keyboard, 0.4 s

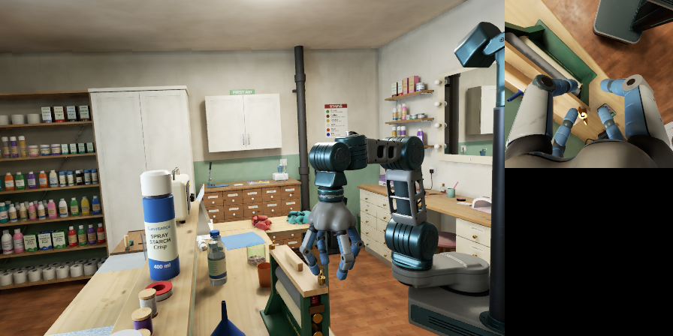R 175 314 667, -1 100 0, 21 0 -98, 60, tips 0 -39 157, 40 0 158, 0 40 158, -43 0 158. Base. Camera 564, -1 10 99, 100 6 0

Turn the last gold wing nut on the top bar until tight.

> d18 s34 e1 x1 ring 3 0 -1
